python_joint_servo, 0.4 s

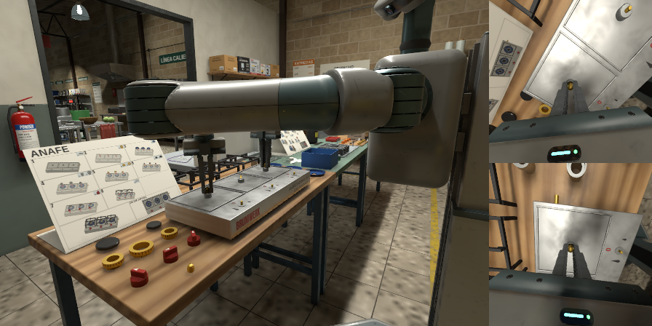R joints 83 37 -82 107 -94 95 161, 582 -167 100, 0 1 -100, -100 3 0, 13. L joints 90 42 -91 108 89 -89 -161, 581 212 99, 0 0 -100, -73 -69 0, 13. Torso joints 654. Base. Camera 8 813 375, 56 -80 -23, -82 -57 -3
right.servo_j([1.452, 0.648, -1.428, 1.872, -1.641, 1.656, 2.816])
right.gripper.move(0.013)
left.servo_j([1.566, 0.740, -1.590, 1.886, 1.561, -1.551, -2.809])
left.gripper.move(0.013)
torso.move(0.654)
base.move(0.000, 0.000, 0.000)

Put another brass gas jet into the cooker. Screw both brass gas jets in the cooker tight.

right.servo_j([1.453, 0.648, -1.430, 1.872, -1.647, 1.661, 2.828])
right.gripper.move(0.024)
left.servo_j([1.567, 0.743, -1.588, 1.887, 1.562, -1.552, -2.824])
left.gripper.move(0.024)
